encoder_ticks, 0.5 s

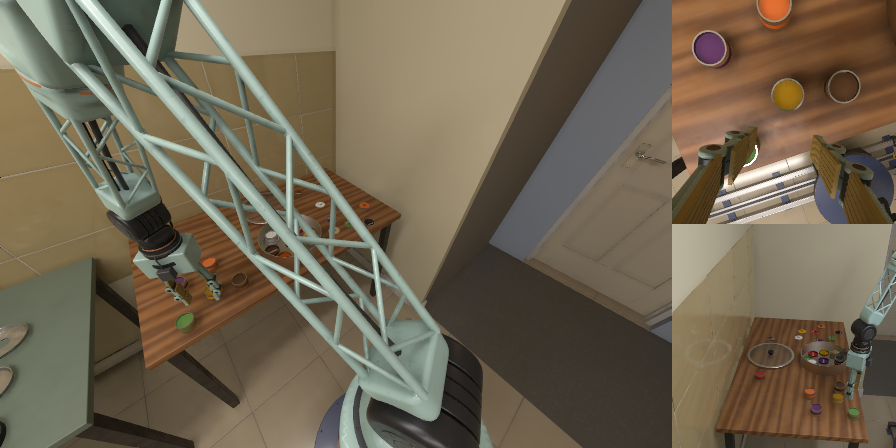R joints -23 37 119 -3 25 52, 641 252 106, 1 -2 -100, -45 -89 1, 80. Torso joints 151. Base. Camera 46 157 769, 59 -47 -65, -62 -78 0
1787,2466,3398,2018,2329,2641,80,151,0,0,2048

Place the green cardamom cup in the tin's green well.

1724,2497,3359,2047,2333,2677,80,151,0,0,2048
